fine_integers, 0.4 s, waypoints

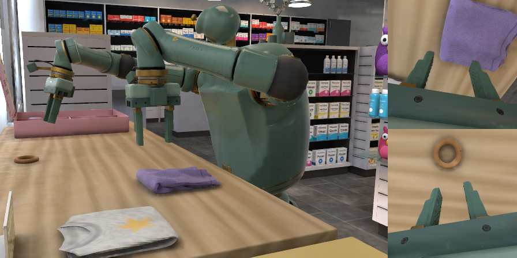R 721 -93 121, 30 7 -95, 21 -98 -1, 35. L 538 323 116, -2 0 -100, -100 0 2, 56. Base. Camera 816 1125 267, -42 -90 -15, -91 42 1
72083,-9343,12082,-30479,-3137,-4776,3471,53767,32324,11566,22160,-22057,-238,5587,0,0,0

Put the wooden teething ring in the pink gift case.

75405,-5976,8308,-30428,-3390,-4932,3471,55041,30264,6325,22032,-22028,-338,4889,0,11,0
